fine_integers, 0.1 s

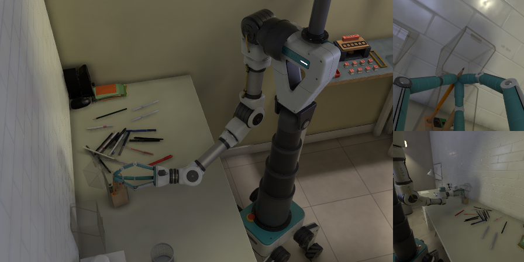R 638 -296 177, 82 -56 10, -56 -83 -1, 1, tips 0 -9 199, 6 4 199, -4 4 199. Base. Camera 1093 723 1554, -44 -53 -72, -77 64 0
63778,-29569,17744,17748,-5581,19724,114,0,-880,19885,591,386,19853,-358,355,19892,0,0,0

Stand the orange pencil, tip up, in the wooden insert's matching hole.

63799,-29599,17396,17751,-5578,19720,0,0,-334,19716,23,20,19631,274,-189,19604,-3,11,0
